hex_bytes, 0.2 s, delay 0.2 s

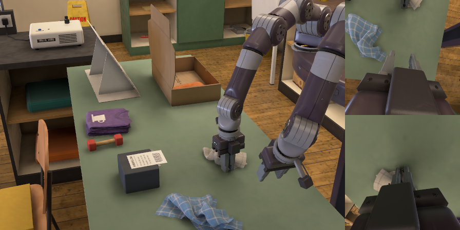R 175 801 1151, 2 100 2, -91 3 -42, 11. L 254 664 920, -13 86 49, 97 0 25, 41. Base. Camera 815, 0 47 89, 100 1 0

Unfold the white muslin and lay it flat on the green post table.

7FC7F080D800800800F0B800800800800800800904800800800
